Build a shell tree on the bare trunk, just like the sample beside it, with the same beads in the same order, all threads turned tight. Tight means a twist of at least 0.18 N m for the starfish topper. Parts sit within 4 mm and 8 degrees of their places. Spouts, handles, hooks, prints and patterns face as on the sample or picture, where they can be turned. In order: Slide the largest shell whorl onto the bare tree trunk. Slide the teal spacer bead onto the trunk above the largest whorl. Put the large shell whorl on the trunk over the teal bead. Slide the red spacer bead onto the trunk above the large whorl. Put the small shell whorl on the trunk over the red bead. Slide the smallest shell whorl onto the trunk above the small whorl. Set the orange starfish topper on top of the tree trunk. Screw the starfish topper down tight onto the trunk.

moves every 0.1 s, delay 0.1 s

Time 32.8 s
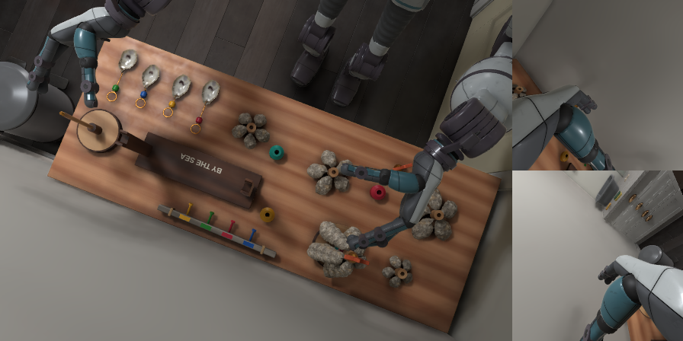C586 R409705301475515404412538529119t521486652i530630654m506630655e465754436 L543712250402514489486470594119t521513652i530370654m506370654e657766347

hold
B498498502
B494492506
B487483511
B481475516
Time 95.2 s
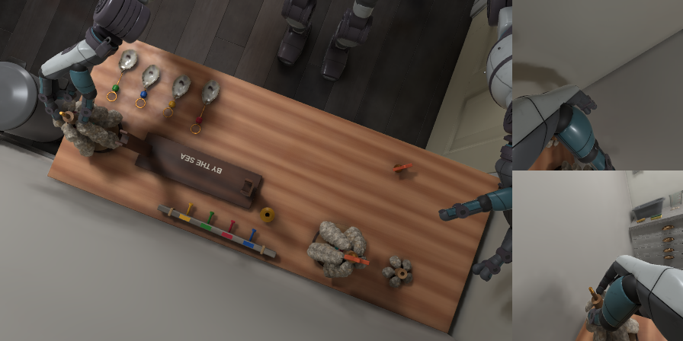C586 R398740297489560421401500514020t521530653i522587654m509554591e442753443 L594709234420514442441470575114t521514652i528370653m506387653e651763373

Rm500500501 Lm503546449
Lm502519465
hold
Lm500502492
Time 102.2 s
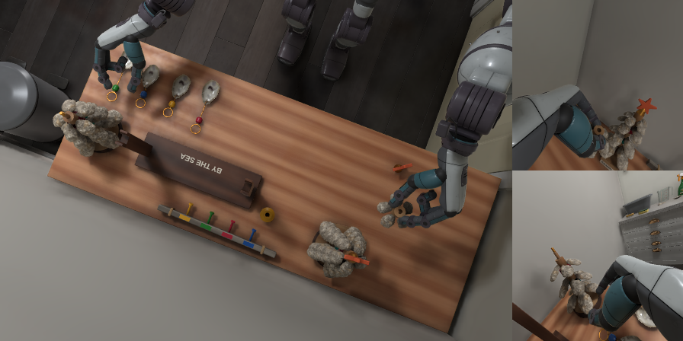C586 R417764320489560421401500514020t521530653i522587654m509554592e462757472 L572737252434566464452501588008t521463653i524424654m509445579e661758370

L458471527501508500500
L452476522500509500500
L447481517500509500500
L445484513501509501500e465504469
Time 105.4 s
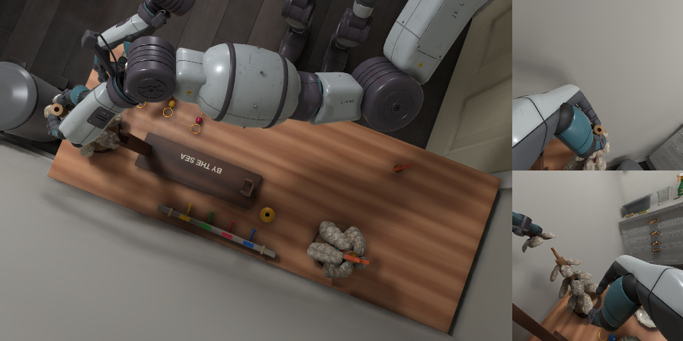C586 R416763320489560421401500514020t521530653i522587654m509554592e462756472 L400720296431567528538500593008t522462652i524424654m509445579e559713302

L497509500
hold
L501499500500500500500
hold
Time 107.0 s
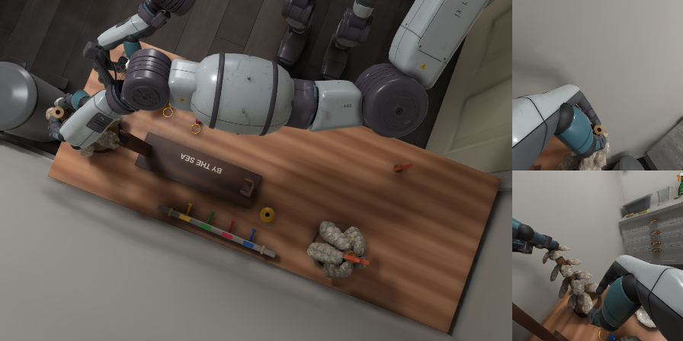C586 R417763320489560421401500514020t521530653i522587654m509554592e462756472 L398731296431566530540499592008t522462652i524424654m509445579e560712300

L501514500t501493499i501508498
L500508500t500498499i500503499
L500504500t500501500i500499500
hold
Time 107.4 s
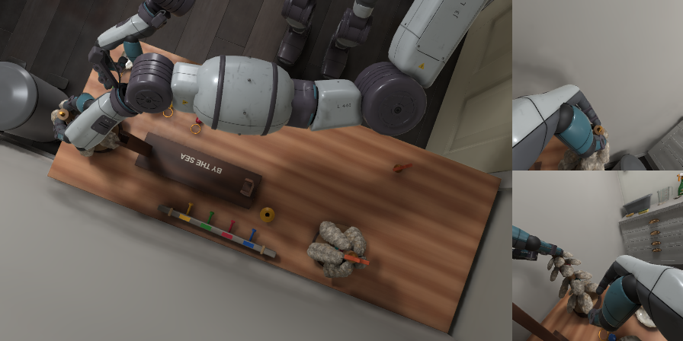C586 R417763320489560421401500514020t521530653i522587654m509554592e462756472 L398735296431566530540499592009t522464652i524423655m509445579e560714301

L500501500i500499500
Lt500501500i500499500
Lt500503500i499497500
Lt500507500i499492500m500501503
Lm500503505
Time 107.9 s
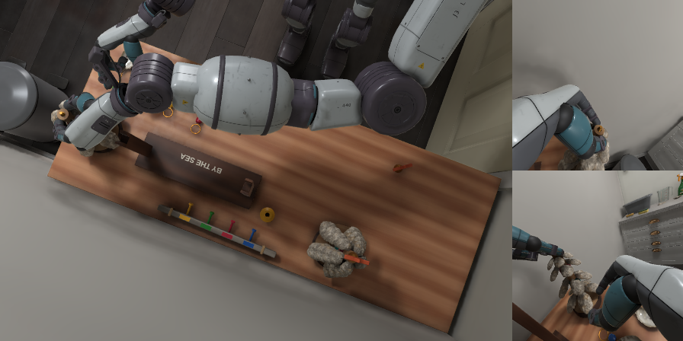C586 R417764320489560421401500514020t521530653i522587654m509554592e462756472 L398735296431566530540499592015t522467653i523419655m509445580e560714301

Lt500503501m500501508
Lm500500508
Rt500497501i500504501m500500502 Li500499500m500500504
Rt500486503i502515503m499503519 Lm500500503
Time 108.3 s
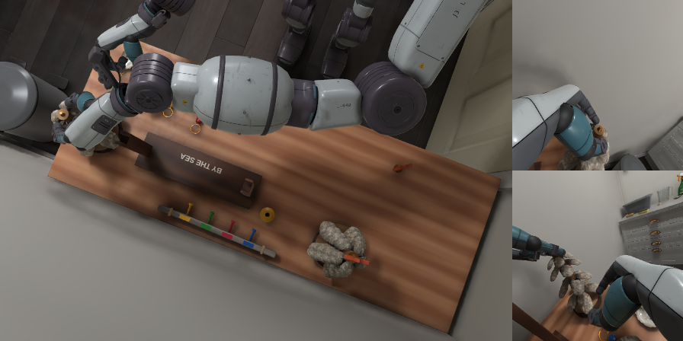C586 R417763320489560421401500514021t521529653i522588655m509554593e462756472 L398735296431566530540499592020t522470653i523414655m509447589e560714301

Rt500472502i505529502m498524547 Lm500500503
Rt500466499i510535498m499560555
Rt500471496m502569537 Lm500499502
Ri506513497m502544512 Lm500499502
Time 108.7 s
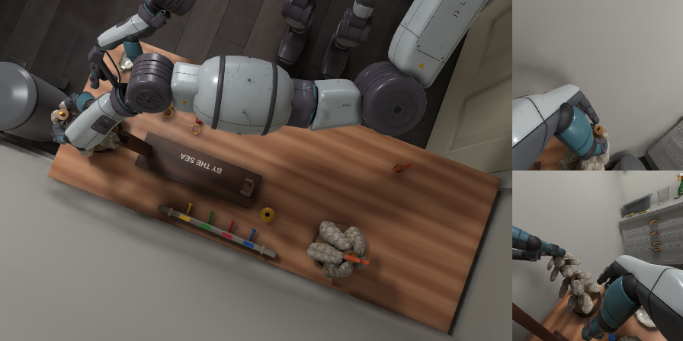C586 R417764320489560421401500514102t521494654i531625655m507608654e462756472 L398735296431566530540499592020t522470654i523413655m509446591e560714301

Rm502522501
hold
hold
hold
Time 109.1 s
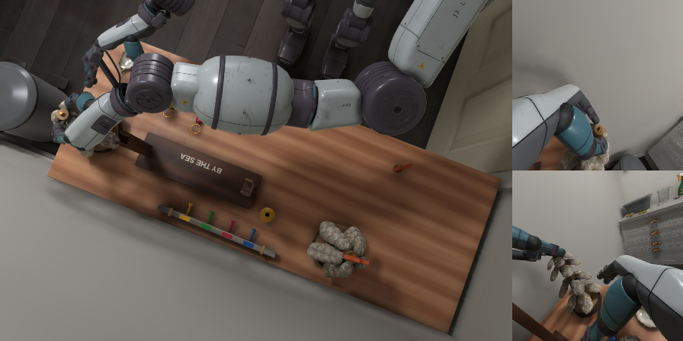C586 R417764320489560421401500514119t521487652i534630654m509630655e462756472 L398735296431566530540499592020t522470654i523413655m509446593e560714301

R512498496502496502500t500508502i500495501m500498500 L509489497500499500500e507496494
R526495492504492504500t500512502i500492501m500494500 L518478493500497501500e515494489
R539491488505488505500t500514501i500490500m500491499 L527466488500495501500e522493485
R546490487505486506500t500512500i500490500m500489500 L532463488500494501500e524493485
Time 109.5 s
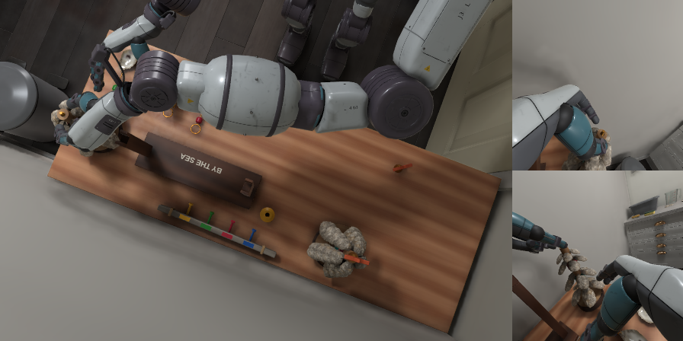C586 R426762318493563423400495505103t521498654i534621655m509624654e460755471 L404728294430565527536500593020t522470654i523413655m509446593e566712298

R549489485506484506500t500510500i500490500m500489500 L535458487500494501500e526492484
R551489484506483507500t500509500i500490500m500489500 L536457488500494501500e527490485
R552491484507483507500t500510500i500490500m500490500 L537458487501494501500e526489485
R553491483506483507500t500510500i500490500m500490500 L538458487500494501500e526488485
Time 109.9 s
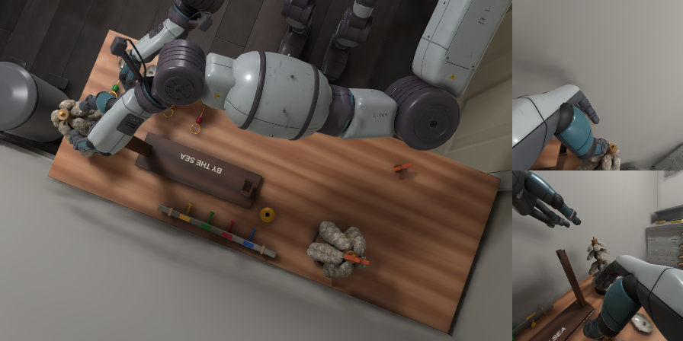C586 R447758312503569428403485482077t521511653i533607655m509610654e454754467 L418711288426564521528500596020t522470654i523413655m509446593e576709292

R553492483507483506500t500510500i500489500m500490500 L539458486500494501500e526487486
R553492483507483506500t500509500i500489500m500489500 L539459486500494501500e526486487
R552493483506483506500t500508500i500489500m500489500 L539459486501494501500e526485487
R553496484506483506500t500508500i500489500m500489500 L540461486501494501500e526486488
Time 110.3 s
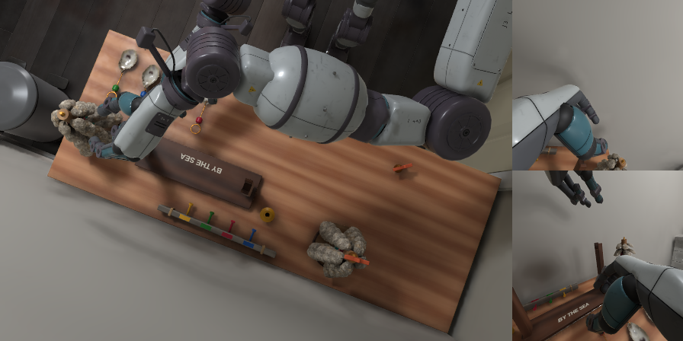C586 R469755306511576436411479459052t521523653i533593655m509596654e450755457 L434694283423563514519501598020t522470654i523413655m509446593e587704287

R554497483507483507500t500509500i500489500m500489500 L541461485501494501500e526485489
R554497483507483507500t500509500i500495500m500494500 L542461485500494501500e526484489
R554498482507483507500t500503500i500496500m500495500 L542462485500494501500e526483490
R554500483507483506500t500499500i500499500m500499500 L542463485500494501500e526484491
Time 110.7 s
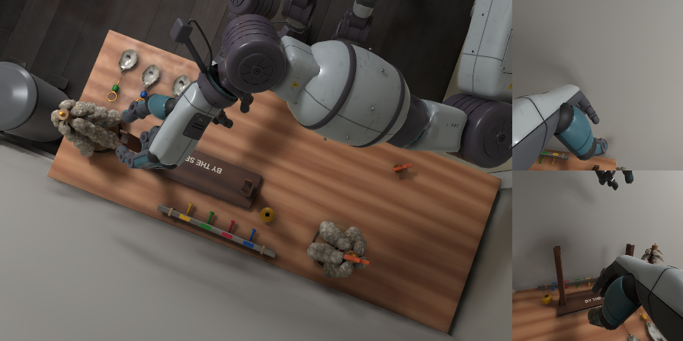C586 R491755300516583447426475438032t521532654i533584655m509586654e450758442 L451679277421561508510501599020t522470654i523413655m509446593e598698283

R554499482506484506500t501503499i500497499m500497499 L542462485500493501500e527482492
R554501483506484506500t500502500i500499500m500499500 L543466485501493501500e528483493
R554501483506483506500t500503500i500499500m500499500 L542467485501494501500e528484494
R554501482507483507500t500506499i500497500m500497500 L540470486500495501500e527486495
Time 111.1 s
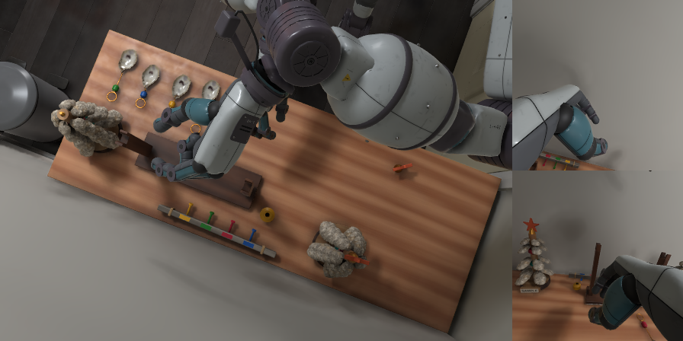C586 R513755294519589458445474421029t521533653i533582655m509584654e454760424 L468664271420560500501500600020t522470654i523413655m509446593e609691280

R554502482507483507500t500501500i500501500m500499500 L533475488500496501500e522487496
R554503482507484506500t500499500 L525482491500496500500e517490498
R554504483507484506500 L514490494
R554504483506483506500t500498500 L504496499
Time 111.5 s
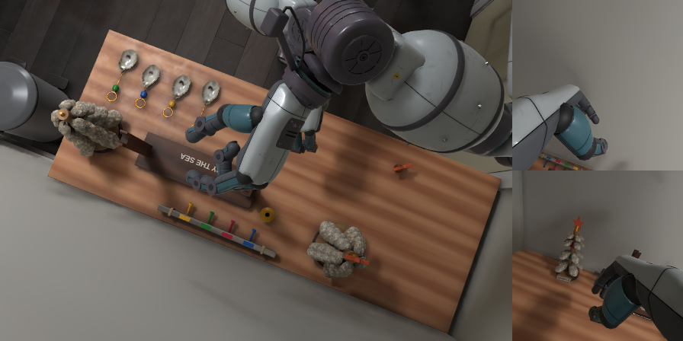C586 R535756288517594471467478408028t521534653i533582655m509583654e462761404 L479656266419559496495501600020t522470654i523413655m509446593e616687279

R554508483506483506500
R553508483506484506500e522494454
R554509483507484507500
R554511483507484507500
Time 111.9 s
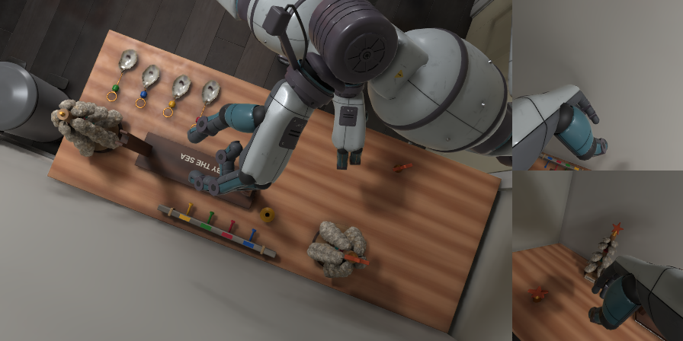C586 R557760282512598483491485402029t521533653i533583655m509583654e472758386 L479656266420559496495500600020t522470654i523413655m509446593e616687279

R554512483507483506500
R553512484506484506500e528487460
R550513485506485506500e527486463
R545514486505486505500e527487468 L500500500
